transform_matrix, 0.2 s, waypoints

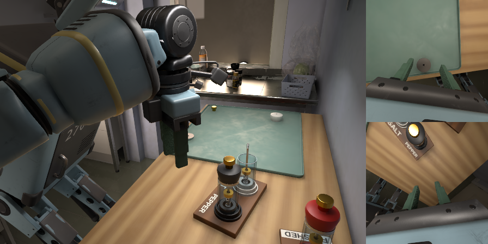R 472 -253 1040, 0 0 -100, 65 -76 0, 39. L 401 197 892, 25 -15 -96, -50 -86 0, 67. Base. Camera 579 -619 1272, -22 89 -41, 98 21 -5
right matrix: 0.756 0.654 0.001 0.472 0.654 -0.756 -0.001 -0.253 0.000 0.002 -1.000 1.040; gripper: 0.039
left matrix: 0.827 -0.505 0.247 0.401 -0.483 -0.863 -0.148 0.197 0.288 0.003 -0.958 0.892; gripper: 0.067
base: 0.000 0.000 0.000

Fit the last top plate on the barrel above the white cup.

right matrix: 0.756 0.655 0.000 0.472 0.655 -0.756 -0.002 -0.254 -0.001 0.002 -1.000 1.040
left matrix: 0.834 -0.495 0.242 0.395 -0.476 -0.869 -0.138 0.205 0.278 0.000 -0.960 0.880
